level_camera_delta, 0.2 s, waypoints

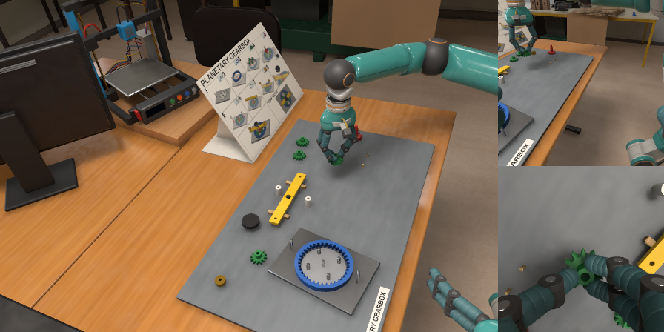R 150 732 873, 0 100 0, -98 0 -19, 5, tips 0 -11 145, 12 11 147, -12 12 146. L 299 617 379, 14 26 96, 99 5 -15, 126, tips 0 75 145, 12 -74 147, -12 -74 147. Base. Camera 1575, -8 65 76, 99 12 0

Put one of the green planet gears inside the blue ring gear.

R493500445500504500495t500506498i500495498m500496498 L500500500
